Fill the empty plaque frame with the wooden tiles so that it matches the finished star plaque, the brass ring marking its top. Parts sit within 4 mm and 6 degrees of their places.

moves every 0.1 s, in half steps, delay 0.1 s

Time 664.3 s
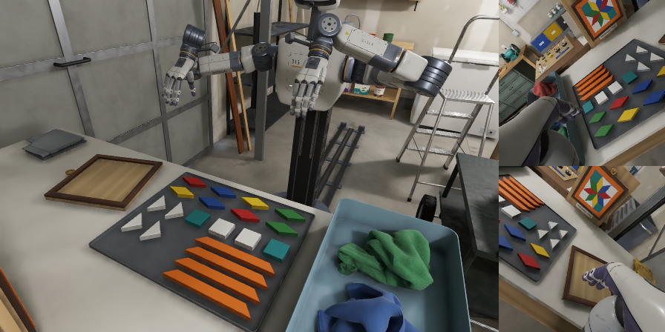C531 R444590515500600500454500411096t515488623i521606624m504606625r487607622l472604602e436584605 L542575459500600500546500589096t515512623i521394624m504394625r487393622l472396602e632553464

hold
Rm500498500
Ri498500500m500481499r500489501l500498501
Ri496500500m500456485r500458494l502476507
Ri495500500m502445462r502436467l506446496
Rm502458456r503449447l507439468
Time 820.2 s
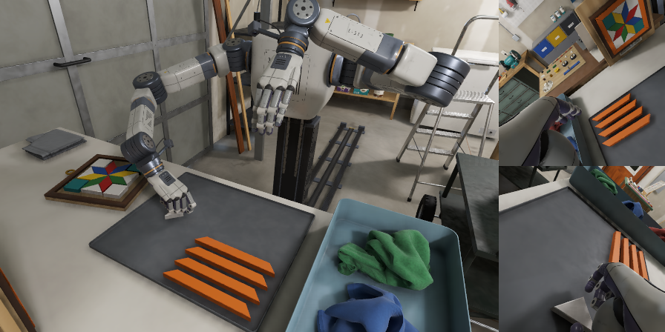C531 R452649424500600500588500453030t516516607i516578608m507544574r490540566l479539559e416581510 L514563403500600500545500589096t515512623i521394624m504394625r487393622l472396602e603541409

hold
hold
hold
Rt501512500i501488500
hold
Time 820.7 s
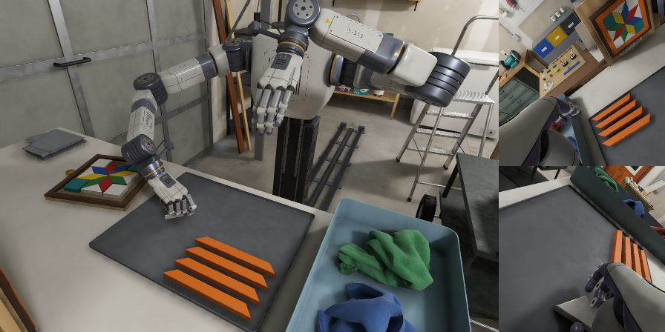C531 R452650424500600500588500453030t516516607i516578608m507544574r490540566l479539559e417582510 L514563403500600500545500589096t515512623i521394624m504394625r487393622l472396602e603541409

Ri501489500
Rt500501499i500499499
Rt500499498i501496498m500500499r500500499l500500499
Ri501496497m500500497r500500497l500500498
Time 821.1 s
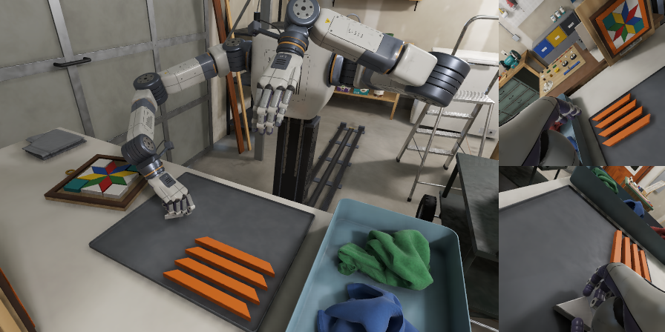C531 R452650424500600500588500453020t516523608i517571609m507544574r490540566l479539559e417582510 L514563403500600500545500589096t515512623i521394624m504394625r487393622l472396602e603541409

R498496499t500503498i501493498l501500497
R500486500t501506498m500500497r500500497
R494472505498504499500t500504499i500496499m500500497r500500497l501501497
R483458515498510499500t500502499i501496499m500500497r500500497
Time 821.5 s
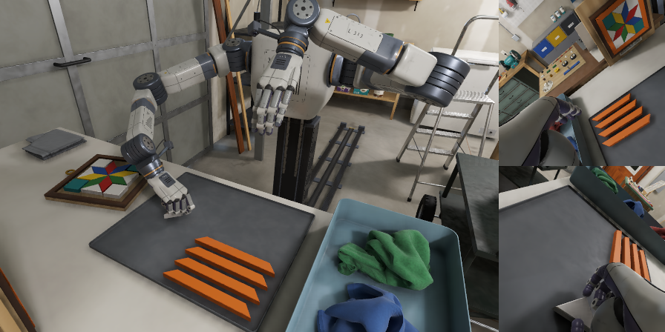C531 R452649424500600500588500453020t517521607i517570608m507544571r490540563l479539557e416582510 L514563403500600500545500589096t515512623i521394624m504394625r487393622l472396602e603541409

R464456533500520500500m500500497l500501498
R443466554500532500500r500501499e465466581
R420478574501542498500e464464609
R404486590501552498500e470466626
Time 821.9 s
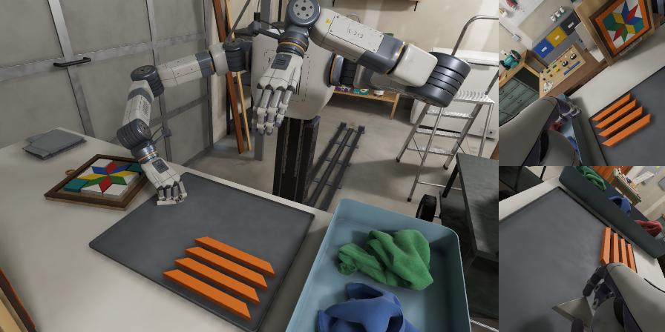C531 R444641431500600500581500441020t517522607i517570608m507544568r490541560l479540554e411576521 L514563403500600500545500589096t515512623i521394624m504394625r487393622l472396602e603541409

R398494595500556500500e481466632
R397498597500556500500t500503499i501495498m500500499r499501499
R397500597500556500500i501494498m500500498r499501498l500501499
R397500597501556498500t500504499
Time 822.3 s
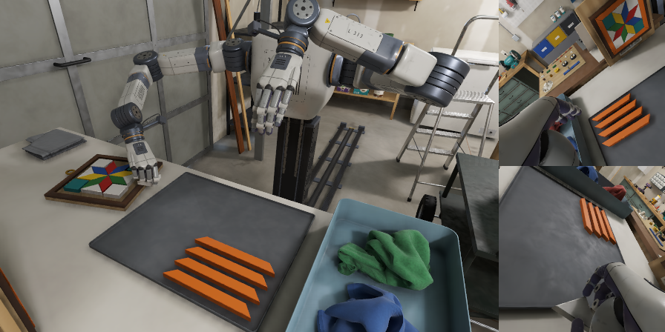C531 R423639451500600500552500414020t517522607i517570608m507544567r490541560l479540554e407569548 L514563403500600500546500589096t515512623i521394624m504394625r487393622l472396602e603541409

R397502597501556498500t500503498i500494498m500501498r500501498l500501498
R395504599500556500500i500495498m500501498r500501498
R400506592502554501500t500502499i500496499m500501500r500500499l500499500
R413510579502548501500m500499502r500499501l500499501
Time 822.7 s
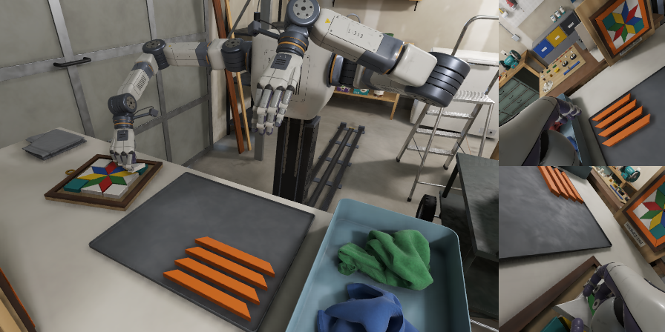C531 R401639472501600500512500401021t517522607i517570608m507545565r490542558l478541552e410562570 L514563403500600500545500589096t515512623i521394624m504394625r487393622l472396602e603541409

R434512562500536500500r500499502l500499502
R455514541500524500500i501496498m500499502
R476512522502514501500
R490506510
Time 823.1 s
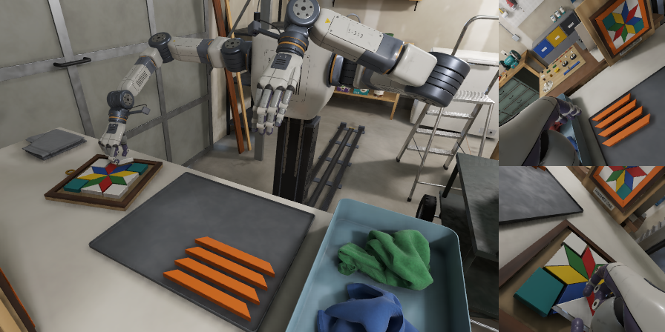C531 R387642486501600500484500401020t517522607i517570608m507544567r490541559l478540554e414558579 L514563403500600500545500589096t515512623i521394624m504394625r487393622l472396602e603541409

hold
R500500500
hold
hold
R500508497498498499500
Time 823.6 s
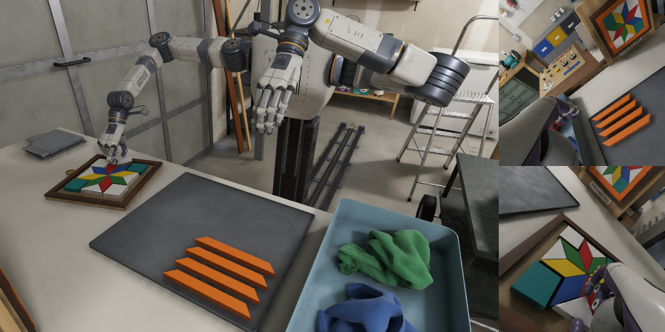C531 R386642487500600500482500402020t517522607i517570608m507544567r490541559l478540554e414558579 L514563403500600500545500589096t515512623i521394624m504394625r487393622l472396602e603541409

R500516497498496496500
R501520498
R500518500
R501512498
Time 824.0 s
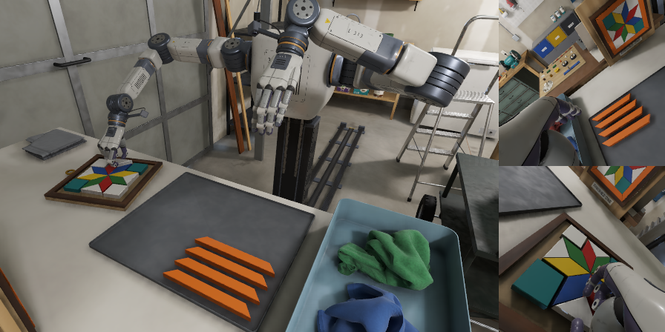C531 R386646486502600500484500401020t517522607i517570608m507544567r490541559l478540554e413559578 L514563403500600500545500589096t515512623i521394624m504394625r487393622l472396602e603541409

R498506496
hold
R497500498
hold
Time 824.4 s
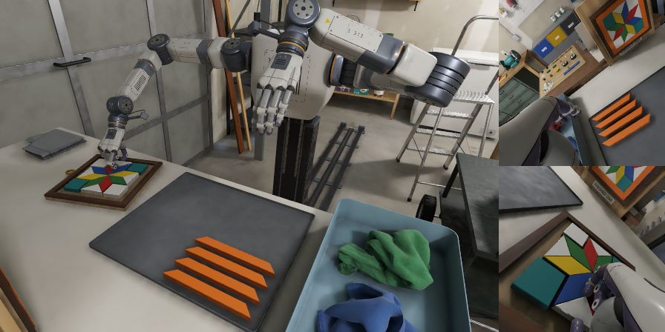C531 R385647486502600500484500401020t517522607i517570608m507544567r490541559l478540554e413559577 L514563403500600500545500589096t515512623i521394624m504394625r487393622l472396602e603541409

hold
hold
Rt499501499i500498499
Rt499500500i500499500
Rt500498500i500502500
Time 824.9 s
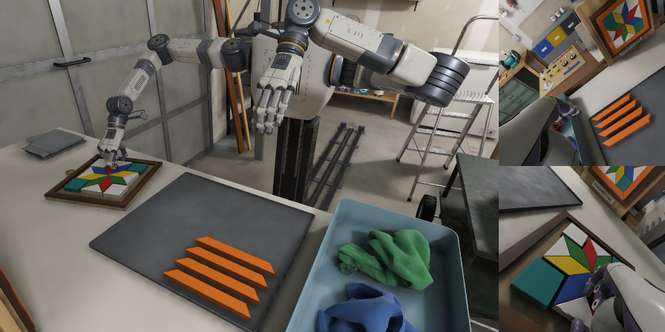C531 R385647486502600500484500401020t517522607i517570608m507544567r490541559l478540554e413559577 L514563403500600500545500589096t515512623i521394624m504394625r487393622l472396602e603541409

Rt500495500i500505500
Rt499494501i499508500m500500502r500500502l500500501
Rt499496500m500500504r500498503l501499503
Rm500500505r500498503l501498503
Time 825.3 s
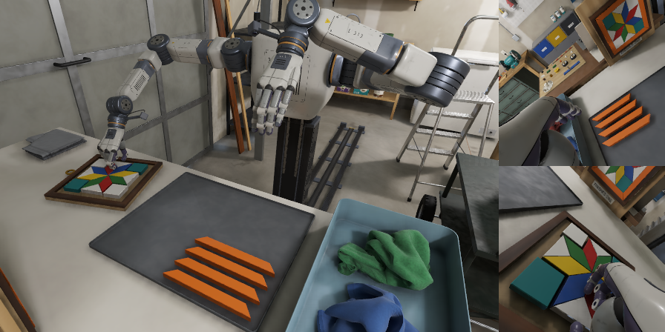C531 R385647486502600500484500401028t516516608i517576608m507544568r490541560l478540554e413559577 L514563403500600500545500589096t515512623i521394624m504394625r487393622l472396602e603541409

Rm500500504r500499503l501499503
R500496500m500500503
R500488500r500500502l500500502
R502480497r500500502
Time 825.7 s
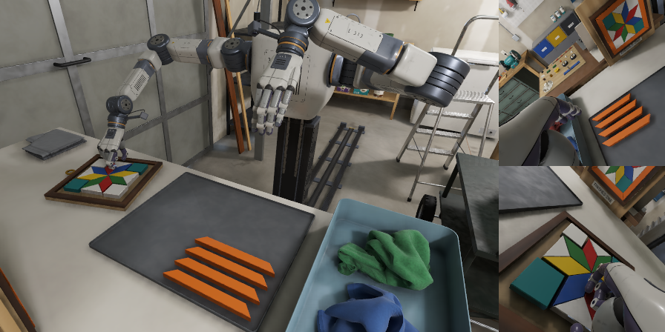C531 R385646486502600500484500401030t516516607i516578608m507543573r490540564l479539558e413559577 L514563403500600500545500589096t515512623i521394624m504394625r487393622l472396602e603541409

R509478492500500503500
R518480486502500504500l500500501
R524482478
R522486479m500500501
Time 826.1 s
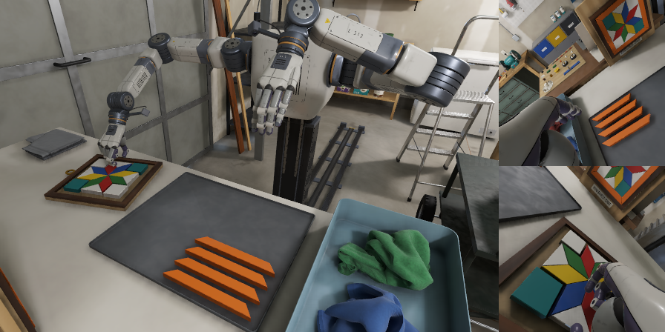C531 R388642484500600500484500401030t516516607i516578608m507543574r490540565l478539559e413558578 L514563403500600500545500589096t515512623i521394624m504394625r487393622l472396602e603541409

R511494489
hold
hold
R509500492t500503499i500496499
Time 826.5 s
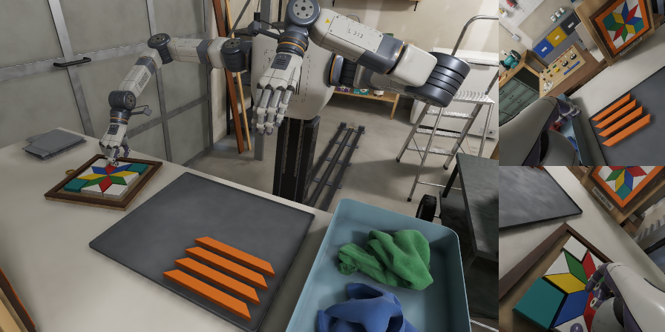C531 R390640482500600500484500401030t516516607i516578608m507543575r490540566l478539560e413559577 L514563403500600500545500589096t515512623i521394624m504394625r487393622l472396602e603541409

R522500482500502500500t500504499
R540500465500504500500t501505500i501495500
R556500450500504500500t501505500i501495500
R570500436500506500500
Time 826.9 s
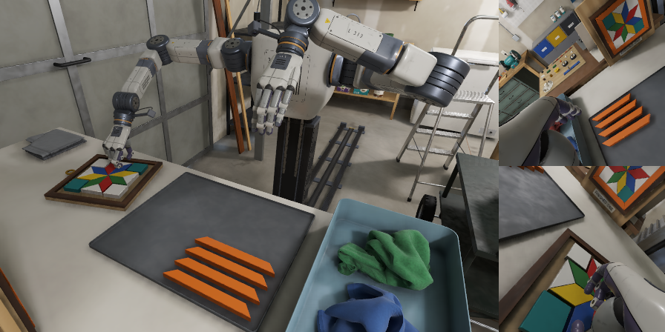C531 R396640476500600500482500402023t516520607i517573607m507543575r490540566l478539560e412560575 L514563403500600500545500589096t515512623i521394624m504394625r487393622l472396602e603541409

R579500427500508500500i500498500e483524444
R585500424500508500500t500498500e483524434
R584500421500506500500t500500499i500497499m500500498r500501499l501501499e485528425
R583502425500508500500t500499500i500499500m499500500r500500501l501500500e489534423
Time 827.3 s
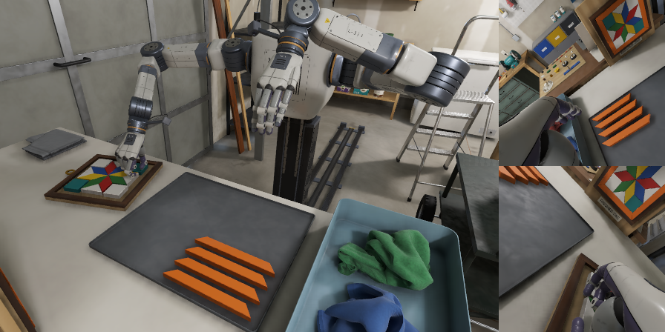C531 R412640461500600500477500403020t517522607i517570607m507543575r490540566l478539560e409565564 L514563403500600500545500589096t515512623i521394624m504394625r487393622l472396602e603541409

R585500424500508500500t500503499i500497499m500500499r500500499l500500499e493536418
R583500425500508500500t500501501i500502501m500500501r500500501l500500501e499536410
R585500424500506500500t500501500e505538405
R585500424500506500500e512536400
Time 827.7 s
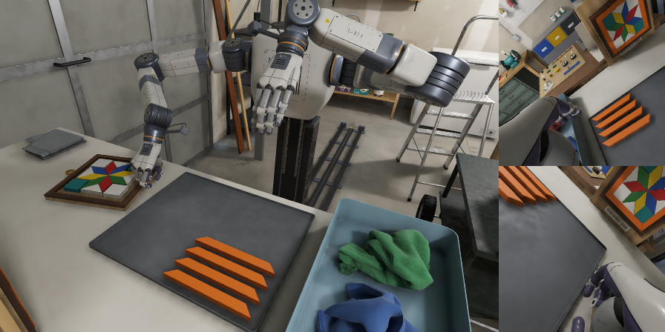C531 R430641445500600500472500404018t517523606i517569607m506543574r490540566l479539559e407572546 L514563403500600500545500589096t515512623i521394624m504394625r487393622l472396602e603541409

R585500424500508500500e520534396
R585500424500508500500e527534397
R583500425500506500500e534530397
R585500424499506502500e543526396
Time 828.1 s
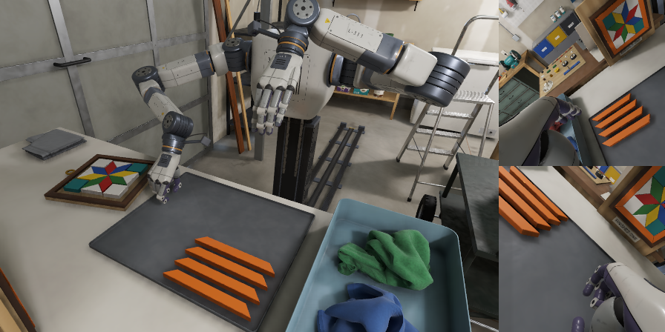C531 R448641428500600500467501406019t517523606i517570608m506543574r490540566l479539560e411580525 L514563403500600500545500589096t515512623i521394624m504394625r487393622l472396602e603541409

R585500424499508502500e550524400
R585500424500508500500e557518400
R583500425500508500500e562516407
R585498424500506500500e571512408
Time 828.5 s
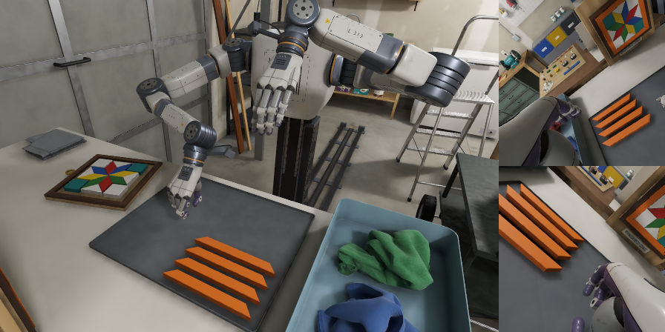C531 R465641412500600500461500408019t517523606i517570608m506543574r490540566l479539560e421585503 L514563403500600500545500589096t515512623i521394624m504394625r487393622l472396602e603541409

R585500424499506502500e578510413
R585502424499508502500e585510419
R583506425498508499500e589504425
R576512432498506499500
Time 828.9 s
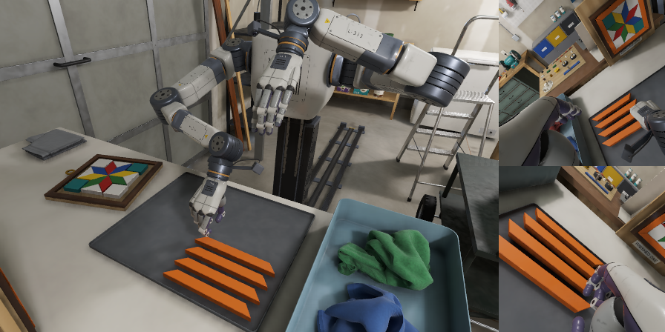C531 R483641396500600501457501410019t517523606i517570608m506543574r490540566l479539560e438587484 L514563403500600500545500589096t515512623i521394624m504394625r487393622l472396602e603541409

R563516442499504502500
R546520460499504502500
R528520474
R511514489
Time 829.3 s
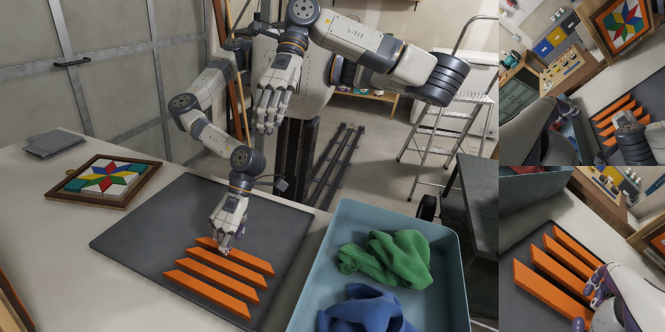C531 R495644385500600500454500411019t517523606i517570608m506543574r490540566l479539560e454588473 L514563403500600500545500589096t515512623i521394624m504394625r487393622l472396602e603541409

R502504497
hold
hold
R500510500
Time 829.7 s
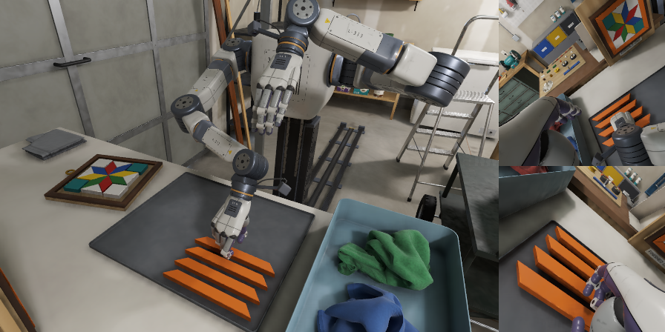C531 R496645384500600500454500411019t517523606i517570608m506543574r490540566l479539560e457589472 L514563403500600500546500589096t515512623i521394624m504394625r487393622l472396602e603541409

R500522500500502500500
R500524500
R500518500
hold
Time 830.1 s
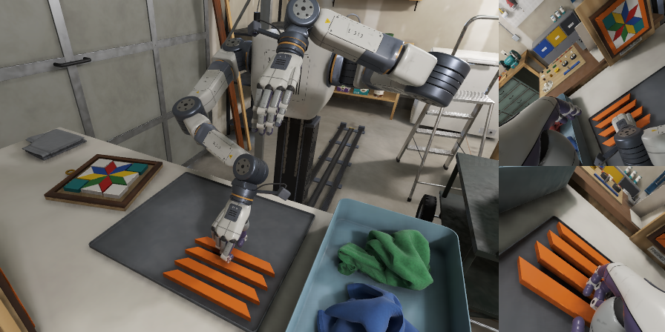C531 R496649384500600500453500412019t517523606i517570608m506543574r490540566l479539560e458590472 L514563403500600500545500589096t515512623i521394624m504394625r487393622l472396602e603541409

hold
R500504500
hold
R500502500501500498500t501506500i500494500
Rt501505500i500499500
Rt500505499i500496499m500500498r500500498l500500498
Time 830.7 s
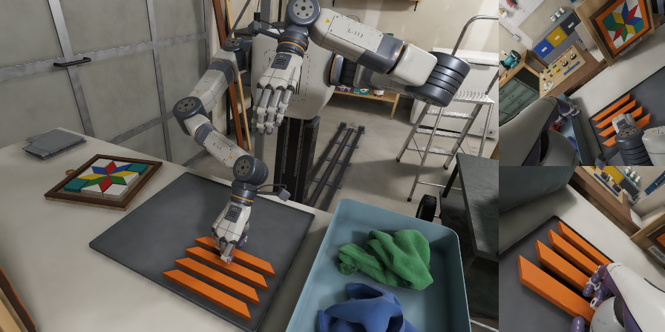C531 R496650384500600500453500412017t517524606i517569608m506543574r490540566l479539560e458591472 L514563403500600500545500589096t515512623i521394624m504394625r487393622l472396602e603541409

Rt500507497i501493497m500500497r500500497
Rt501509496i502490496m500500497r500500497l501500497
Rt501509497i502491496m500500497r500500497l501501497
Ri502490496m500500497r500500497
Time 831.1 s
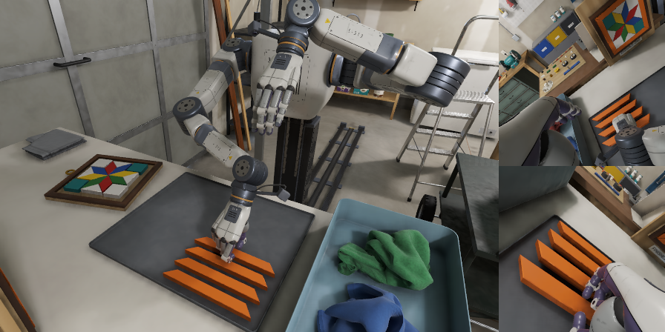C531 R496650384500600500453500412010t517530605i518565607m506544572r490540564l479539558e458591472 L514563403500600500545500589096t515512623i521394624m504394625r487393622l472396602e603541409

R500492500t501510496m500500497r500500497l501500498
R497482500i501489496m500500497r500500497l500500498
R488464506500502500500t500511495m500500497l500500498
R474450518500506500500m500500497r500501497l500500498e464476507
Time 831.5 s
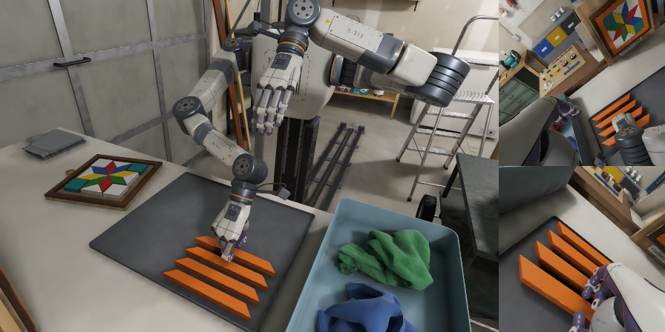C531 R496648384500600500453500412010t518530606i518565607m506544568r490540560l479540555e457590472 L514563403500600500545500589096t515512623i521394624m504394625r487393622l472396602e603541409

R445454535500514500500e443478521
R418470550500522500500i502489495m500500497r500501498l500501498e428488538
R395484563500526500500e420498554
R385490570500528500500e418502566
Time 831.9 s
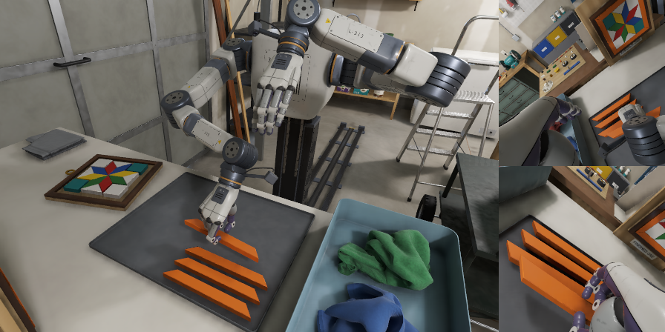C531 R485640391500600500444500417009t518530607i517565608m506544565r490541557l479540552e446586477 L514563403500600500545500589096t515512623i521394624m504394625r487393622l472396602e603541409

R378496575501532498500m500501499r499501499l500501499e421500573
R377500577503532500500e427498575
R378500575502532501500e433494577
R377502577502532501500e439494582
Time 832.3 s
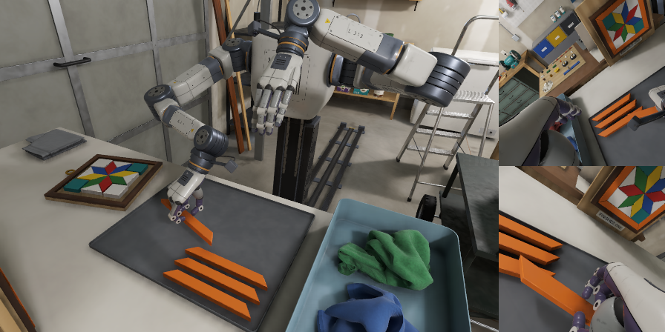C531 R460638406500600499427500431010t518530607i517565608m506544563r490542556l478541551e430586492 L514563403500600500546500589096t515512623i521394624m504394625r487393622l472396602e603541409

R377502577500532500500e445490584
R378500575501530498500e451486583
R378500575501530498500e457484581
R378500575502530501500e463482580
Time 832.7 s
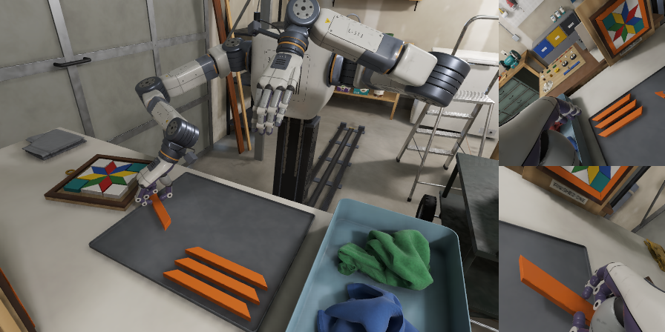C531 R434638423500600499414500450010t518530607i517565608m506545563r490542556l478542551e417584510 L514563403500600500545500589096t515512623i521394624m504394625r487393622l472396602e603541409

R380498574502532501500e470482578
R378500575502532501500e475482574
R378500575500532500500e480480568
R378500575500530500500e484480566
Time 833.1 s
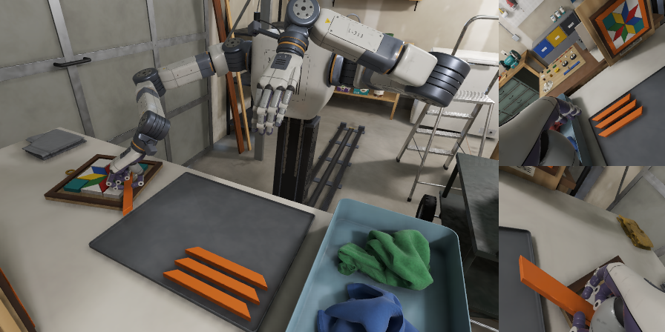C531 R408638439500600500404500471010t518530607i517565608m506545563r490542556l478542551e411581527 L514563403500600500545500589096t515512623i521394624m504394625r487393622l472396602e603541409

R378500575502530501500e489482557
R381500575500532500500e492482549
R378500575500532500500e494482544
R381504572499530502500e496486535
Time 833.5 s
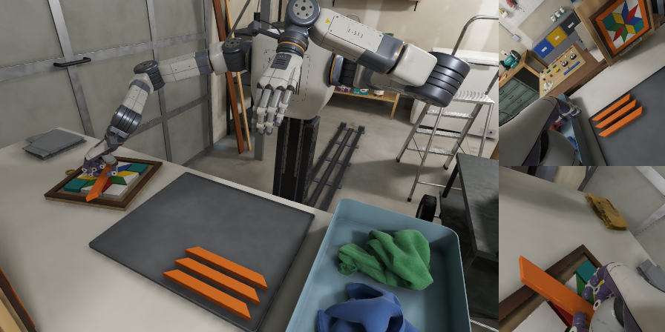C531 R382638455501600500400500494010t518530607i517565608m506545563r490542556l478542551e408577540 L514563403500600500545500589096t515512623i521394624m504394625r487393622l472396602e603541409

R392508568500528503500
R406510559502524501500
R435512541500516500500
R464512523500510500500
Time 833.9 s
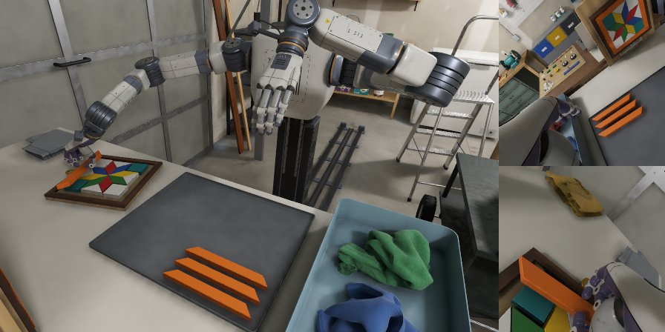C531 R359640470500600500401500514010t518530607i517565608m506545563r490542556l478542551e408575545 L514563403500600500545500589096t515512623i521394624m504394625r487393622l472396602e603541409

R483508509
R492504504500502503500
hold
hold
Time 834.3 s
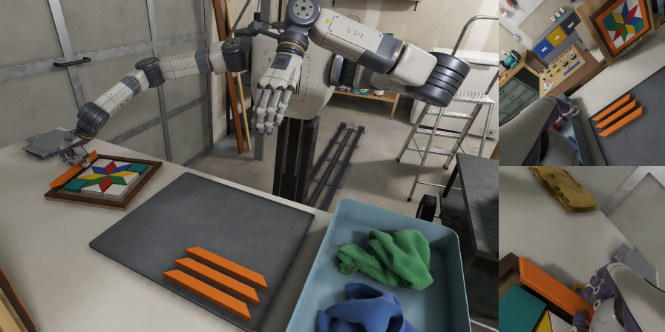C531 R354642473500600500402500519010t518530607i517565608m506545563r490542556l478542551e408575545 L514563403500600500545500589096t515512623i521394624m504394625r487393622l472396602e603541409

hold
R500508503498500499500
R500514503496498499500
R500514503
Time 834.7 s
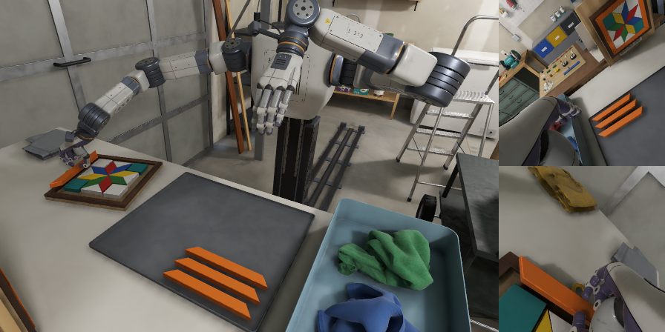C531 R354643473500600499402500519010t518530607i517565608m506545563r490542556l478542551e408575545 L514563403500600500545500589096t515512623i521394624m504394625r487393622l472396602e603541409

R502510501
R506504499
R510502497
R510500497
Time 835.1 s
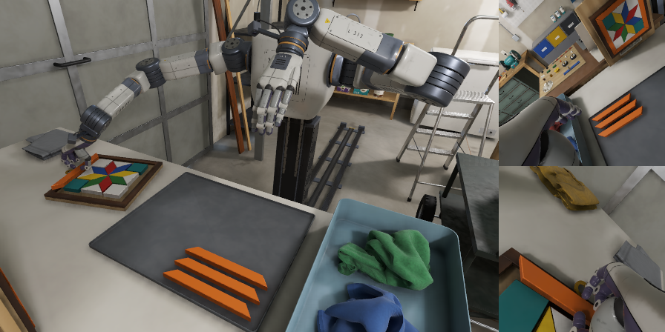C531 R355645473500600498402500518010t518530607i517565608m506545563r490542556l478542551e408576546 L514563403500600500545500589096t515512623i521394624m504394625r487393622l472396602e603541409

R508500499
R506500499
hold
R503504500504500498500
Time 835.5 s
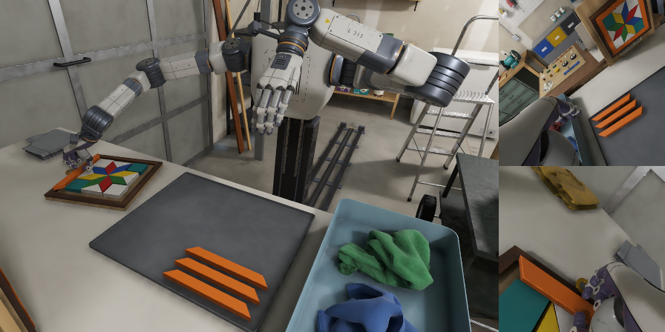C531 R356645473500600498402500518010t518530607i517565608m506545563r490542556l478542551e408576546 L514563403500600500545500589096t515512623i521394624m504394625r487393622l472396602e603541409

R501506498508500499500
R501506496
R501504493
R500502497497500500500
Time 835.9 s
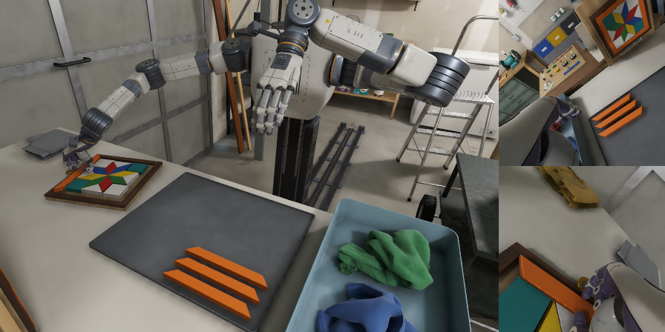C531 R356646473500600502402500518010t518530607i517565608m506545563r490542556l478542551e408577544 L514563403500600500545500589096t515512623i521394624m504394625r487393622l472396602e603541409

R500502500492500501500
R499502502
R499502502
hold
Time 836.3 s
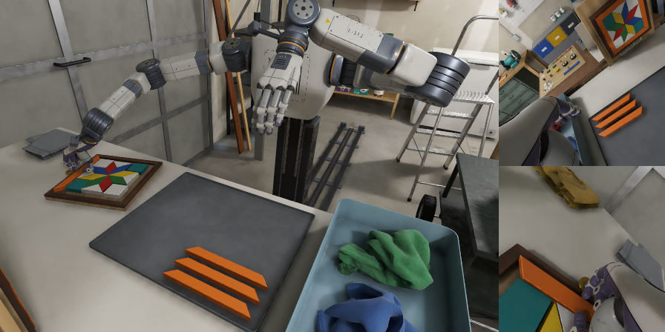C531 R356646473500600498402500518010t517530607i517565608m506545563r490542556l478542551e408577545 L514563403500600500545500589096t515512623i521394624m504394625r487393622l472396602e603541409

hold
R500500500
hold
Rt500509496i502491496r500501500
R500500500t500503499i501497499
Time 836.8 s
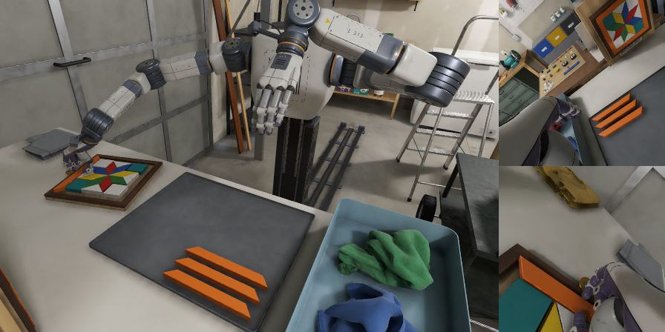C531 R356647473500600498402500518010t517530607i517565608m506545563r490542556l478542551e408577545 L514563403500600500545500589096t515512623i521394624m504394625r487393622l472396602e603541409

Rt500499500i500501500r500499500
Rt499496500i499503500r500499500
Rt499494501i499506500
Ri499505500m500499503r500499502l500499502
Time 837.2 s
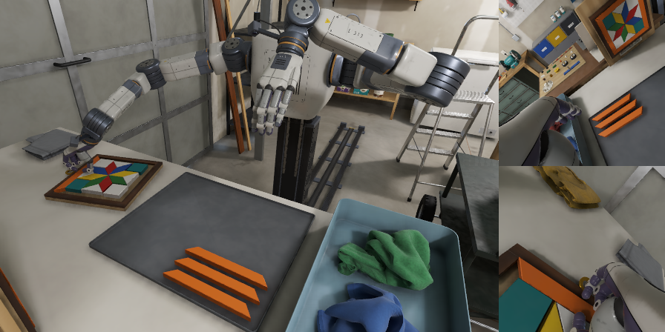C531 R356647473500600498402500518013t517528607i517567608m506545563r490542556l478542551e408577545 L514563403500600500545500589096t515512623i521394624m504394625r487393622l472396602e603541409

Rt500497500m500499507r500499504l500499503
Rm500498507l501497504
R500498500t500499499m500500506r500500506l501499505
R500492500m500500505r500500505
